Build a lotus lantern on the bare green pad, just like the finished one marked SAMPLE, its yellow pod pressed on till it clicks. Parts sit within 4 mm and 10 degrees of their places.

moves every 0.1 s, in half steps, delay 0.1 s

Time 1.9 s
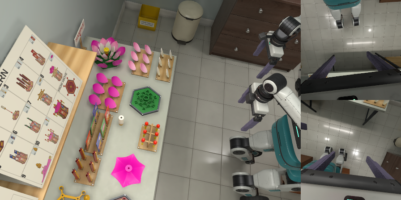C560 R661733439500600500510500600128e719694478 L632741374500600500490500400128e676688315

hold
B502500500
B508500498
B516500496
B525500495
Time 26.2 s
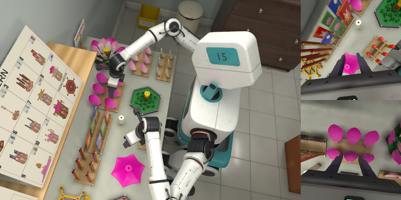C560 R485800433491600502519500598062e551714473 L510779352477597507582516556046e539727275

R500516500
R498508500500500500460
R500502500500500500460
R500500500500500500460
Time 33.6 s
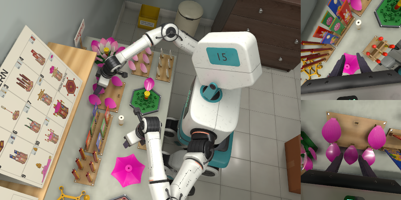C560 R464802437468594506481500402062e548717469 L510779352477597507582516556046e539727275

R500502500500500500460
hold
R500498500500500500460
R500498500500500500490
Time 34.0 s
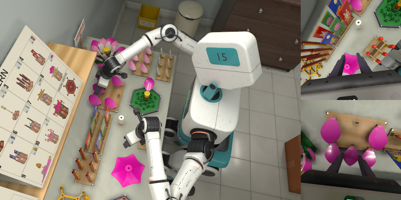C560 R464803437468595506481500402059e548718469 L510779352477597507582516556046e539727275

R500496500500500500490
R500482500500500500490
R502466499500496498500
R522458493503480495500
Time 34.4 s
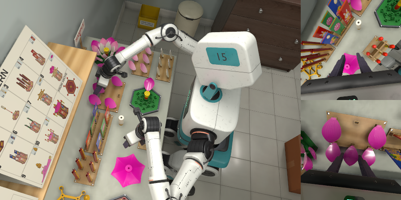C560 R464801437468595506482500402058e548717469 L510779352477597507582516556046e539727275

R547460487507460487500
R571464479511438482500
R592470472510422478500
R601470470507414479500
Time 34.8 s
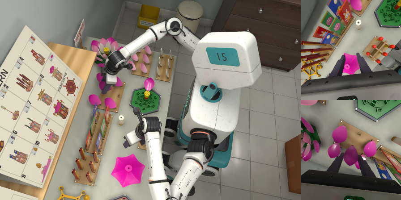C560 R475792434476597502518506402058e552712473 L510779352477597507582516556046e539727275

R603470469505412479500
R603470469501410480500e520492534
R603470469496410483500e518496534
R605470469494410484500e516502533
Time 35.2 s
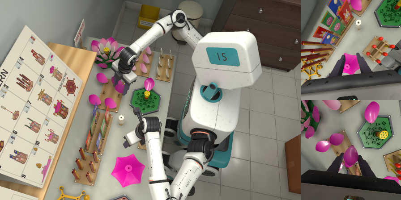C560 R498785427491599493576502435058e557709481 L510779352477597507582516556046e539727275

R605470469491408485500e512510532
R603472469487408486500e509516531
R603478469484410490500e505520528
R603486469480412491500e503528530
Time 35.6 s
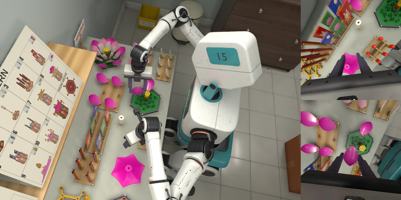C560 R520779420507599485600493499058e561711489 L510779352477597507582516556046e539727275

R603498469477412492500e497536526
R596520471475418494500e492546525
R585542474474428495500e488554522
R563568481480448497500
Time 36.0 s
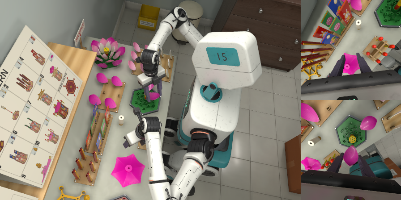C560 R542781414523595478580495559058e561718495 L510779352477597507582516556046e539727275

R540582488486468498500
R520572493492484498500
R507550498
R500524500
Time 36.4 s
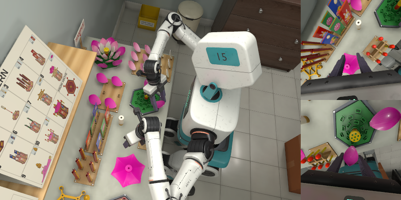C560 R549796411529592475565500576058e558730498 L510779352477597507582516556046e539727275

R500506500
hold
R500500500
hold
R498502500
R499504498
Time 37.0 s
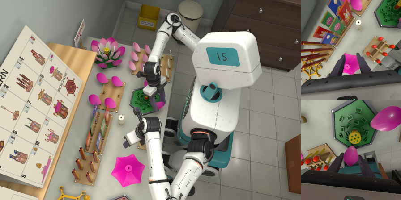C560 R549798411529593475566500576058e557731498 L510779352477597507582516556046e539727275

R500508498
R500512500
R500514500
R500514500
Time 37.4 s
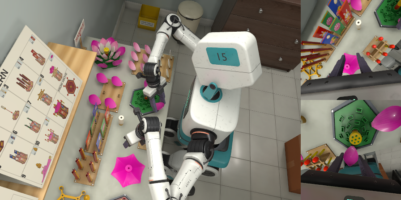C560 R549800411529593475566500576058e557732498 L510779352477597507582516556046e539727275

R502510500
hold
R500500500
hold
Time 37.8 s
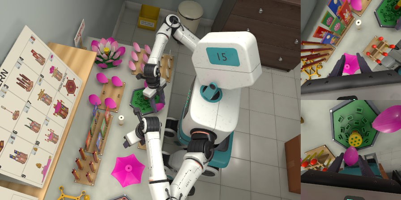C560 R549802411529593475566500576058e557733498 L510779352477597507582516556046e539727275

R500500500502500500510
R500500500502500500508
hold
hold
hold
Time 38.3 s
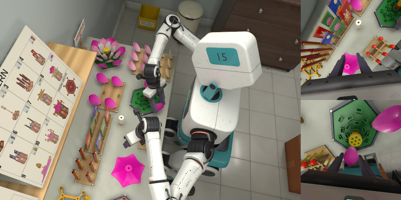C560 R549802411529593476566499576069e556733497 L510779352477597507582516556046e539727275

hold
R500496500
R498480500e504484501
R493460504500498502496e508472500
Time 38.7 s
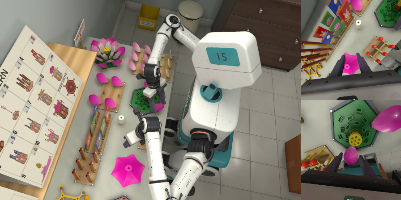C560 R549801411529593476566499575066e556733497 L510779352477597507582516556046e539727275

R472444520502492509500
R449440537504486517500
R424450553506480524500
R405466566510476527500
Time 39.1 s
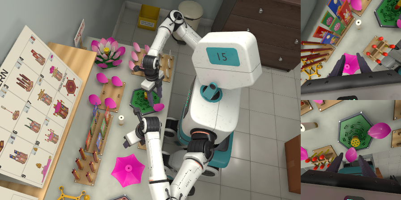C560 R541789417521596479559504580062e559726498 L510779352477597507582516556046e539727275

R397474573513476530500e510482502
R395476572515474531500e510482502
R395480572517472531500e504488499
R392488574517474529500e504494501
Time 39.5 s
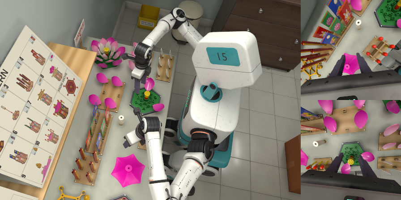C560 R519783432503600490541508591062e561723499 L510779352476597507582516556046e539727275

R393504572517474529500
R397522564518476527500
R415550550513482520500
R437568536509488513500
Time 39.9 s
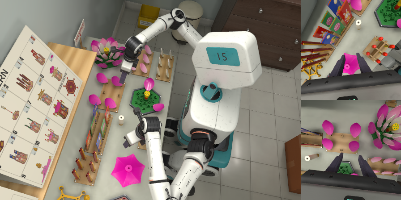C560 R496785447484599501523503597062e561724499 L510779352477597507582516556046e539727275

R462562519506494508500
R482544506
R494524500
hold
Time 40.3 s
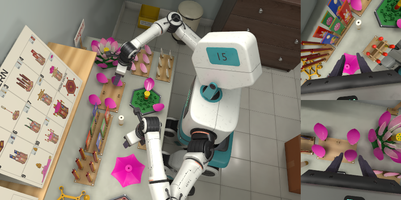C560 R489797451480598504519500598062e558730499 L510779352477597507582516556046e539727275

hold
hold
hold
R498510500
R496520499
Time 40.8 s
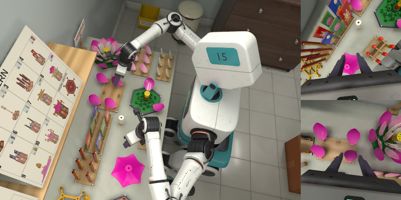C560 R489797451479598504519500598062e558731499 L510779352477597507582516556046e539727275

R496524499
R496524501
R496520501
R498512501500500500460
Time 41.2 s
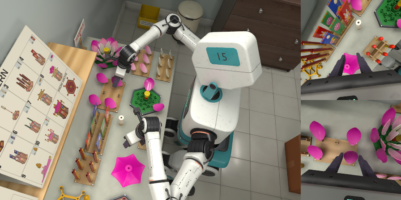C560 R488802451480598504519500598062e558733499 L510779352477597507582516556046e539727275

R498506500500500500460
R500502500500500500460
hold
hold
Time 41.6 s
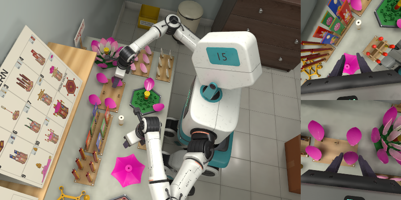C560 R488803451480598504519500598060e557734499 L510779352477597507582516556046e539727275

R500500500500500500490
R500496500500500500490
R498486500500500500490
R500468500
R507444498500506500500
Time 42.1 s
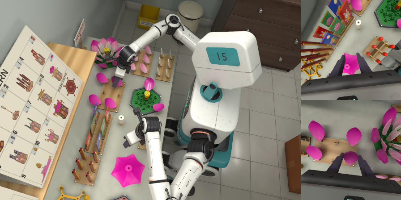C560 R488802451480598504519500598058e557733499 L510779352477597507582516556046e539727275

R521428491502514500500e512454495
R550434482502530500500
R577450472501544502500
R590478470503552505500
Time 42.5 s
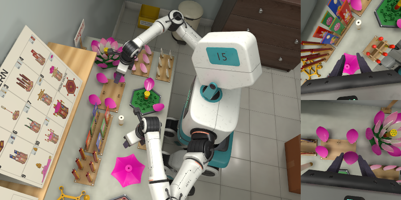C560 R493789449480598507531500595058e560725498 L510779352477597507582516556046e539727275

R590506471503552503500
R570538477501538502500
R543560484500524500500
R520556493
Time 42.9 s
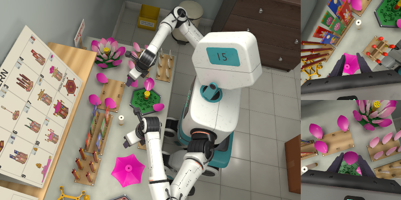C560 R511789443479596516562500579058e562720497 L510779352477597507582516556046e539727275

R507540498
R500520500
Re500496498
R500500500
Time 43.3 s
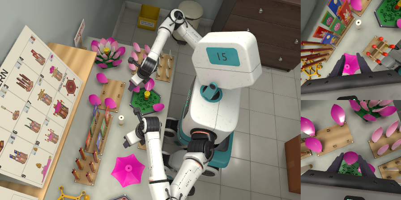C560 R514798442481597517565500576058e560724497 L510779352477597507582516556046e539727275

hold
hold
hold
R500502500
R500504500
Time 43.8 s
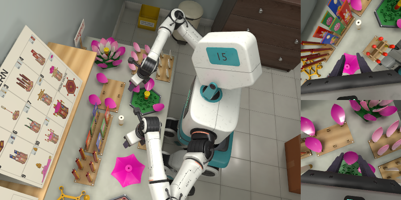C560 R514798442481597517565500576058e560723497 L510779352477597507582516556046e539727275

R500508500
R500512498
R500514498
R498514500
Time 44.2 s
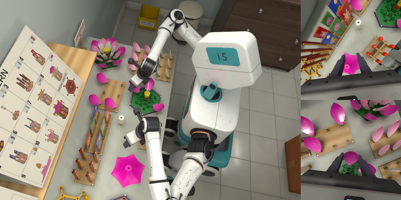C560 R514800442481597517565500576058e560723497 L510779352477597507582516556046e539727275

R500510500
hold
hold
R500500500500500500510
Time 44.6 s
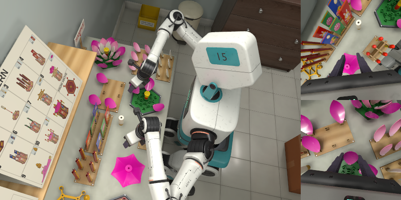C560 R514802442481597517565500576058e559724497 L510779352477597507582516556046e539727275

R500500500500500500508
hold
hold
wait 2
R500496500
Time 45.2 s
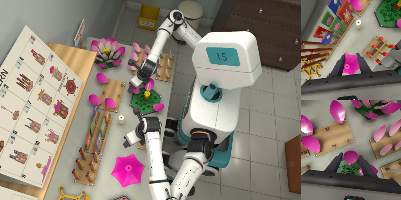C560 R514802442481597517565500576066e559725497 L510779352477597507582516556046e539727275

R500478500
R497452497500500500496
R485424488500494500500
R470410472500484498500
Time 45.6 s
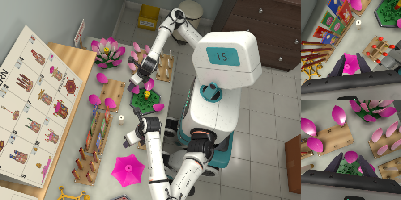C560 R513795441481597517565500576065e560722497 L510779352477597507582516556046e539727275

R446426447499470496500
R424458427497460495500
R410494417497454495500
R408520416499454498500
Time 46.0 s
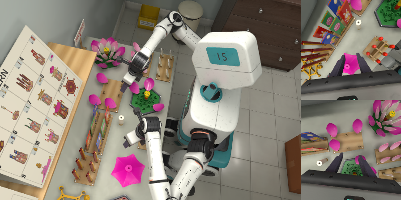C560 R500781428481598510544499590062e555718487 L510779352477597507582516556046e539727275

R418550432498462500500e460536432
R436570453498472501500
R458566477499484504500
R479550495
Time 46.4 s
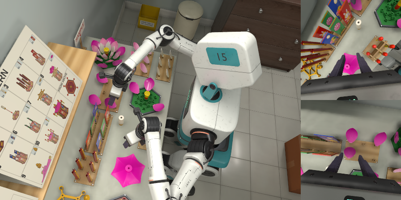C560 R484792415481598504520500598062e545726471 L510779352477597507582516556046e539727275

R492526500
hold
R500502500
hold
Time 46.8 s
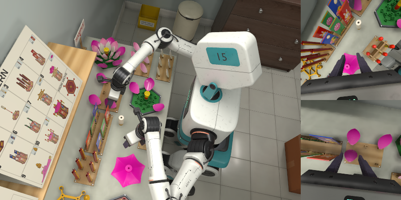C560 R482797415479598504519500598062e544729470 L510779352477597507582516556046e539727275

hold
hold
R498510500
R496518501
R496524501
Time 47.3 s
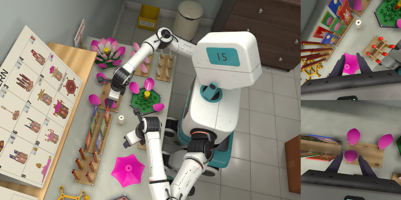C560 R482798415479598504519500598062e544730471 L510779352477597507582516556046e539727275

R496526501
R496520501
R496510499500500500460
R498504500500500500460
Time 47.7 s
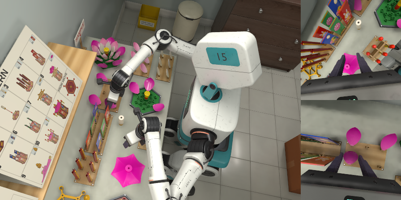C560 R481803416479598504519500598062e543732470 L510779352477597507582516556046e539727275

R500502500500500500460
R502502500500500500460
R502498500500500500490
R500484500500500498490
R504464501500498500490
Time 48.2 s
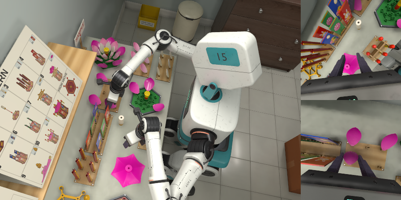C560 R481803415479598504519500598058e543733470 L510779352477597507582516556046e539727275

R524448504500486502500
R551442509500470502500
R586456512500454502500
R608476513500444502500
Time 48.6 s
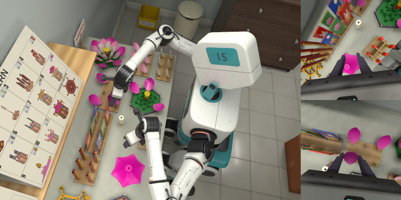C560 R487793416478597502508500600058e546727476 L510779352477597507582516556046e539727275

R600504511499448504500
R580528508500460502500
R547540504500476500500
R516540502
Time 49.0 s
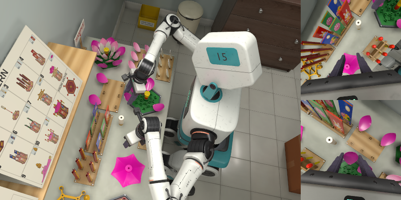C560 R507793419475597492472500596058e555727492 L510779352477597507582516556046e539727275

R502526500500498498500e498508501
Re499498498
hold
hold
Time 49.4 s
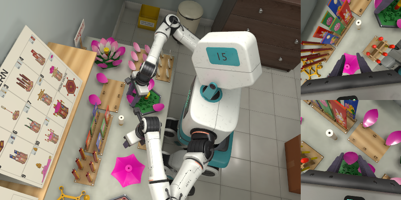C560 R509798419476597492467500595058e555730494 L510779352477597507582516556046e539727275

R500500498
R499502498
R499508498
R500514500
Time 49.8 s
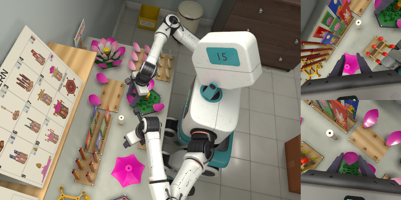C560 R509798418476597492467500595058e555730494 L510779352477597507582516556046e539727275

R500516500
R500516500
hold
hold
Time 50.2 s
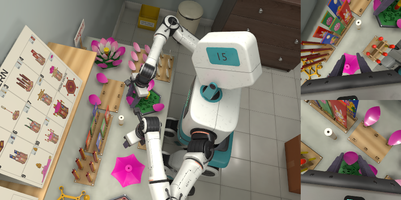C560 R509802419476597492467500595058e554731493 L510779352477597507582516556046e539727275

hold
R500500500500500500510
R500500500500500500508
hold
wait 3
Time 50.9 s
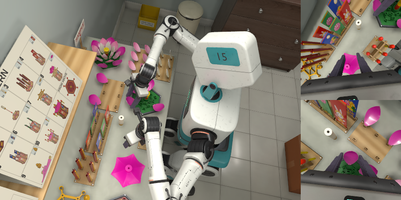C560 R509802419476597492467500595069e554731494 L510779352477597507582516556046e539727275

R500488500
R500464500
R498438501500500500496
R494416507500502500500
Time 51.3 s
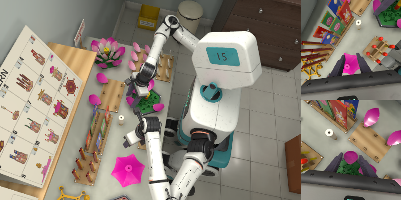C560 R509798418476597492467500595066e555730494 L510779352477597507582516556046e539727275

R476420523500510500500
R448450549499520498500
R424486569500528494500e502496500
R409512580501534494500
